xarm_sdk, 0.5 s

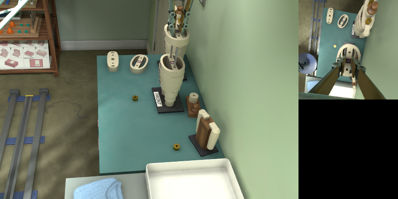R 1015 -139 372, 0 0 -100, 80 -60 0, 21. Base. Camera 86 -809 1010, 57 48 -66, 68 -73 7
arm.set_servo_cartesian([1014.7, -138.6, 372.1, -179.8, -0.1, 52.9])
arm.set_gripper_position(100)
base.move(0.0, 0.0, 0.0)

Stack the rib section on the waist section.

arm.set_servo_cartesian([1015.0, -138.4, 364.6, -179.9, -0.3, 52.9])
arm.set_gripper_position(48)
base.move(0.1, 0.0, 0.0)
